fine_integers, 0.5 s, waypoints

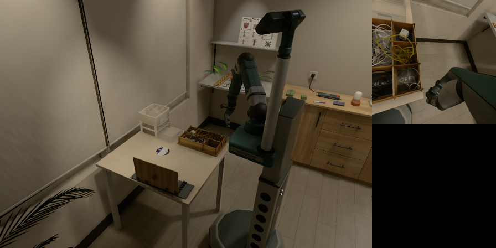R 368 -296 164, -36 37 -86, 60 -62 -51, 0, tips 14 40 124, 24 48 125, 6 49 125. Base. Camera -329 1239 1151, 50 -70 -51, -82 -58 0
36815,-29592,16369,-24355,-9864,2734,0,1448,4004,12378,2367,4769,12480,642,4936,12477,0,0,0

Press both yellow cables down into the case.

38521,-28502,16411,-24790,-5352,1459,193,1448,3599,12375,2567,5665,12579,642,5532,12475,12,-2,-3
